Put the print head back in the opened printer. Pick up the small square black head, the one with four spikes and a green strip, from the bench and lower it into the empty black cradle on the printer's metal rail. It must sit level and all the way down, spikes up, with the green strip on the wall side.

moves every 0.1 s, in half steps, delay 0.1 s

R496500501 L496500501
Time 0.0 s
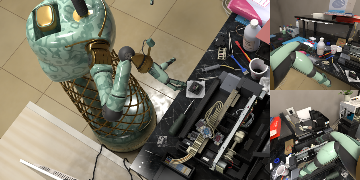C563 R483835426571559538531522408081t513490603i518589604m503590605e423841395 L469867530524567430404503471081t513510603i518411604m503411605e401827595

Rm500499500
Ri498500500m500484499
Ri496500500m500463488
Ri496500500m501453468
Ri497500500m502464463
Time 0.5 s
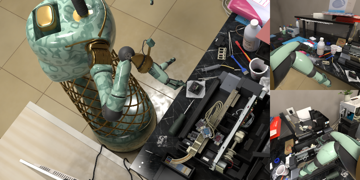C563 R483835426571559538531522408073t513490603i515589604m503562599e423841395 L469867530523567430404503471081t513510603i518411604m503411605e401827595

Rm501484473 L498500501
Rm501496488
Rm500499494
Rt500501500m500500496
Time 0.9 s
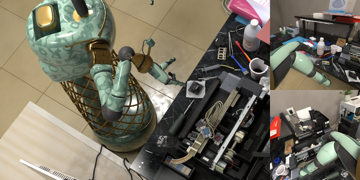C563 R483835426571559538531522408061t513489603i513589604m505537567e423841395 L469867530523567430404503471081t513510603i518411604m503411605e401827595

R498510507496498501500t500509501i500492501
R501528514491492506500t500513501i500489501
R503548525485486512500t500515501i500487501
R505564530481484516500t500513500i500487500
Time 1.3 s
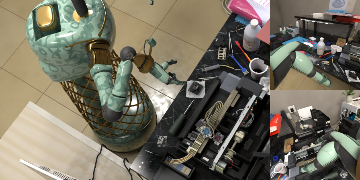C563 R484840428568563538534519408046t513499604i513579605m505537563e423841395 L469867530523567430404503471081t513510603i518411604m503411605e401827595

R507570534478482515500t500512500i500487500
R506572536478480515500t500513500i500488500
R506574536479480517500t500512500i500488500
R505572535479480519500i500490500
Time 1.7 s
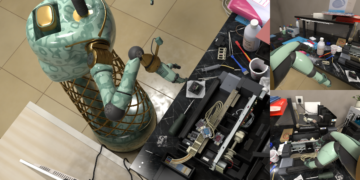C563 R485857436554577535545508411023t513515605i513564605m505537563e425841396 L469867530523567430404503471081t513510603i518411604m503411605e401827595

R505572535479480519500t500504500i500495500
R507572534479480517500t500503500i500496500
R509570533479480517500t500500499i500498500
R509568533479482517500t501512497i501487497m500500498
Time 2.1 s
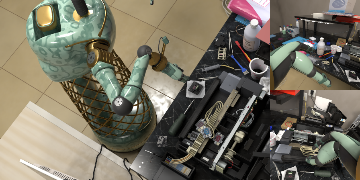C563 R487872442539587529556502417014t513520605i513557605m505537563e432838399 L469867530523567430404503471081t513510603i518411604m503411605e401827595

R508568531479482517500t500501500i500499500m501500500
R508568531479480517500t500511498i501490497m500500499
R508566531479480517500t499497501i499506501m500500501
R509564529479480517500e551508549
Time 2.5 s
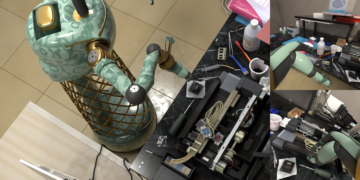C563 R489890450521596516569497428002t513528603i514549604m505537562e444835407 L469867530523567430404503471081t513510603i518411604m503411605e401827595

R509566529479480517500e548518552
R512570530480482514500
R510564526485486510500
R508554520492492507500
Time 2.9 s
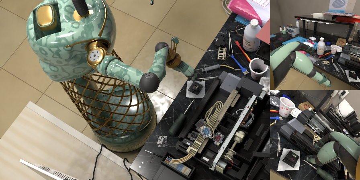C563 R492905456507600502579496439010t512524604i513555605m505537563e456838419 L469867531524567430404503471081t513510603i518411604m503411605e400827595

R504534511497496503500
R501512502
hold
R497500499
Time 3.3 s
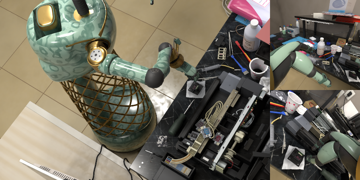C563 R493911458505600499581496441010t512524604i513555605m505537563e459841425 L469867531523567430404503471081t513510603i518411604m503411605e400828595

hold
R504508505
R514524509
R518542514500498500500
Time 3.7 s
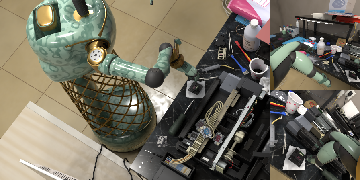C563 R494913459505600500581496441010t512524604i513555605m505537563e460842426 L469867531523567430404503471081t513510603i518411604m503411605e400827595

R518554514499496498500
R513554510
R506548504
R500540500
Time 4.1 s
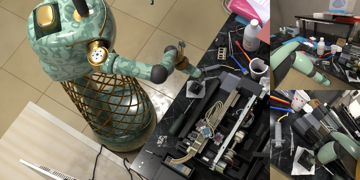C563 R498925462505600499582495443010t512524604i513555605m505537563e463848432 L469867531523567430404503471081t513510603i518411604m503411605e400827595

R497530499
R497522499
R499518498
R499512498e497514499
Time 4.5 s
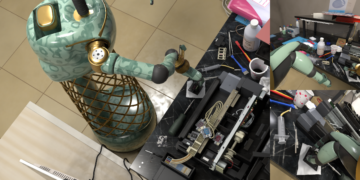C563 R498931462505600499582495443010t512524604i513555605m505537563e463853435 L469867531524567430404503471081t513510603i518411604m503411605e400828595

R497506499
R497504499
hold
hold
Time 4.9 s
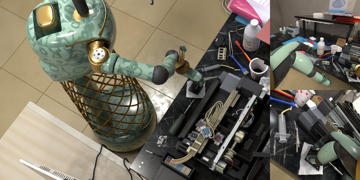C563 R498933462505600499582495443010t512524604i513555605m505537563e463855435 L469867531523567430404503471081t513510603i518411604m503411605e400828595

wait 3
R497500497
hold
R497498497
hold
R497500499
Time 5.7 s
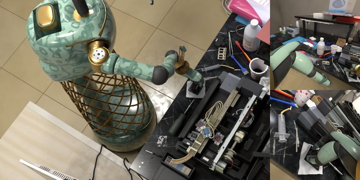C563 R498933462505600500582495443010t512524604i513555605m505537563e463855434 L469867531523567430404503471081t513510603i518411604m503411605e400828595

Rt500504500i500496500
R498502501
Rt500504500i500496500
Rt500504500i500495500
R497500499t500504500
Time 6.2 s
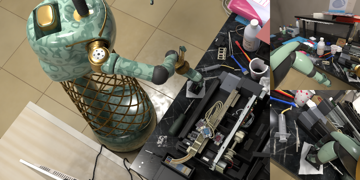C563 R498933462505600499582495443005t513527604i513552605m505537563e463855435 L469867531523567430404503471081t513510603i518411604m503411605e400828595

Rt500502500
Rt501503499i501496499m500500499
Rt501508497i502491497m500500497
Rt501511496i502488495
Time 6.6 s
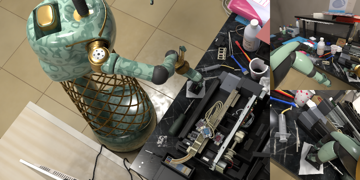C563 R498933462505600500582495443003t513528605i513550606m505537562e463855435 L469867531523567430404503471081t513510603i518411604m503411605e400828595

R497496499t501511496m500500497
R497482499t501512496i502489496m500500497
R499466498
R499446496m500500497
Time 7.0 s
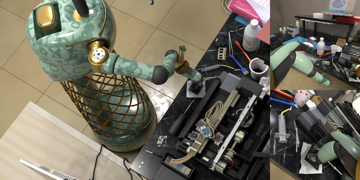C563 R498931462505600499582495443001t513529604i514548605m505537559e463854434 L469867531523567430404503471081t513510603i518411604m503411605e400828595

R499428492
R505416485500502500500
R513412473m500500498
R524420456
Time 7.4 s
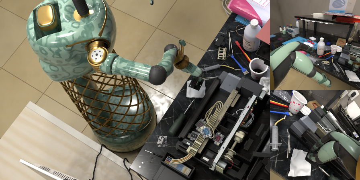C563 R499916460506600500582495442001t513529604i515549605m505537556e461844429 L469867531523567430404503471081t513510603i518411604m503411605e400828596

R533434442e474476455
R541454428501502502500m500500498
R545472418
R548488415
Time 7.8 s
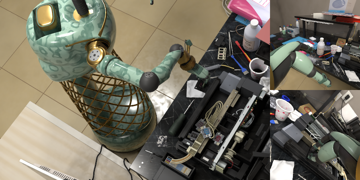C563 R505902450505600500581496442001t512529604i515549605m505537554e455837418 L469867531523567430404503471081t513510603i518411604m503411605e400827596

R548500415499502498500
R546510415t503512497
R545516418
R541522424
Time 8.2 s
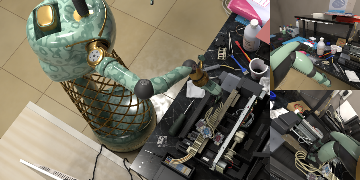C563 R516900431504600501581497441001t512529604i515549605m505537553e451838413 L469867530523567430404503471081t513510603i518411604m503411605e400827596

R535526435
R525526454
R515522473
R506512487
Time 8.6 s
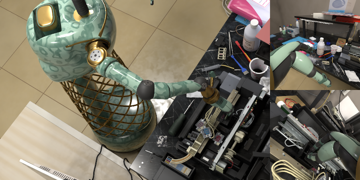C563 R525905415504600501580497441001t514530605i515549605m505537553e453842415 L469867530523567430404503471081t513510603i518411604m503411605e400827596

hold
hold
hold
hold
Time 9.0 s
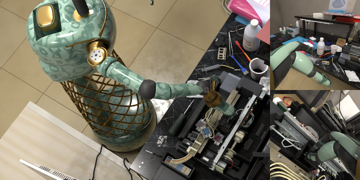C563 R526908412505600500581497441001t514530605i515549605m505537553e454843415 L469867530523567430404503471081t513510603i518411604m503411605e400827596

hold
R495500504
R494500507
hold
hold
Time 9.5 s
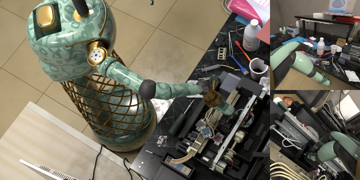C563 R526908412505600500580496441001t514530605i515549605m505537553e454843416 L469867530523567430404503471081t513510603i518411604m503411605e400827596

hold
R500506500498502501500
R506516500496504500500
R506524500496502500500
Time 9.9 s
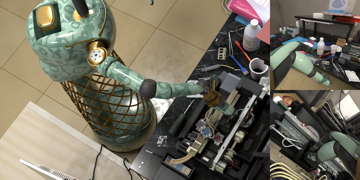C563 R527909412504600499580496440001t514530605i515549605m505537553e454844416 L469867530523567430404503471081t513510603i518411604m503411605e400827596

R504528499
R499528498
R496524500
R496512501
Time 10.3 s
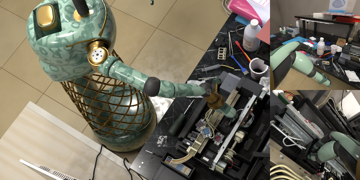C563 R528915412504600498580495440001t514530605i515549605m505537553e457848420 L469867530523567430404503471081t513510603i518411604m503411605e400827596

hold
R494498502
hold
hold
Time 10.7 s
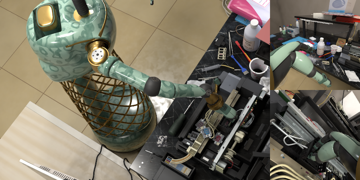C563 R528917412504600498580495440001t514530605i515549605m505537553e457849421 L469867530523567430404503471081t513510603i518411604m503411605e400827596

R496500501
R496504501
R494508502
R494508502
R494510502
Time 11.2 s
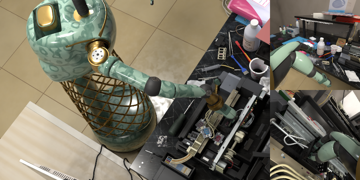C563 R529918412504600498580495440001t514530605i515549605m505537553e457850421 L469867530523567430404503471081t513510603i518411604m503411605e400827596

R494510502
R496508501
R496506501
R494506502t503512496m500501500
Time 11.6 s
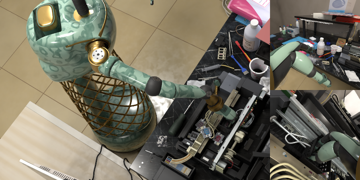C563 R529921412504600498580495440001t514530605i515549605m505537553e458852422 L469867530523567430404503471081t513510603i518411604m503411605e400827596

R495506504
hold
hold
hold
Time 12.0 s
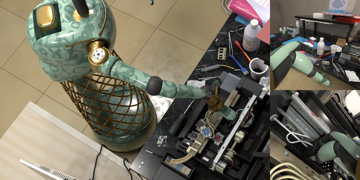C563 R529922412504600498580495440001t515530605i515549605m505538553e458853423 L469867530523567430404503471081t513510603i518411604m503411605e400827596

hold
hold
R492498501
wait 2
Rt501509497i501491497
R494496502t500503499i500497499
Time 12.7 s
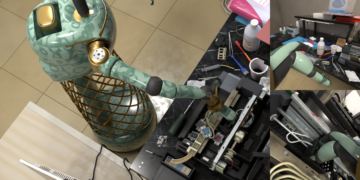C563 R529922412504600498580495440001t515530605i515549605m505538553e458853423 L469867530523567430404503471081t513510603i518411604m503411605e400827596

Rt500499500i500501500
R494494502499500496500t500498500i500502500
R493492503496500495500t500496500i500503500
R493492503496500495500t500496500
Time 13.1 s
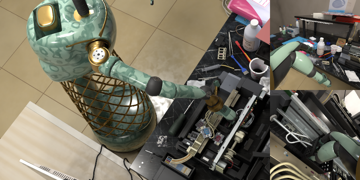C563 R529921412506600497579494440003t515529604i515552606m505538553e458852422 L469867530523567430404503471081t513510603i518411604m503411605e400827596

R493490503496500495500t500496500
R494490502495500493500t500495501
R494492502
Rt500498500
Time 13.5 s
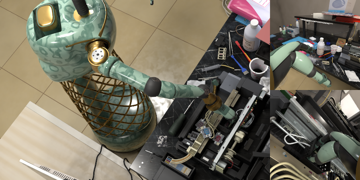C563 R528920412509599494579489440007t515526604i515554606m505538553e457850421 L469867530523567430404503471081t513510603i518411604m503411605e400827596

hold
Rt500498500
Rt500494500i500503500m500500501
R494488502499500498500t498484500i499512500m500499504
R493476505499500496500t498478500i499514500m500500505
R491464506498500494500t497477499i498513499m500500505
